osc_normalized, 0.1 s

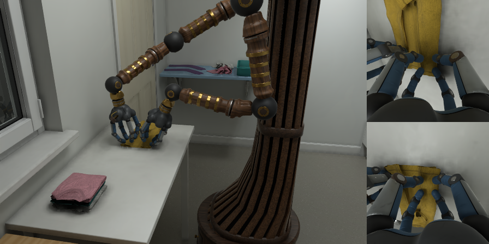R 629 193 826, -20 0 -98, 69 -71 -14, 38, tips 0 -29 179, 29 0 179, 0 29 179, -29 0 179. L 519 196 831, 45 -1 -89, -64 -70 -32, 38, tips 0 29 179, 28 0 179, 0 -28 179, -29 1 179. Base. Camera 82 1592 1521, 17 -91 -38, -98 -18 -1

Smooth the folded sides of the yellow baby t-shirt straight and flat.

[-0.003, -0.002, -0.010, 0.000, 0.000, 0.000, 0.61, 0.000, 0.000, 0.000, 0.000, 0.000, 0.000, 0.000, 0.000, 0.000, 0.000, 0.000, 0.000, 0.004, 0.002, -0.014, 0.000, 0.000, 0.000, 0.61, 0.000, 0.000, 0.000, 0.000, 0.000, 0.000, 0.000, 0.000, 0.000, 0.000, 0.000, 0.000, 0.000, 0.000, 0.000]
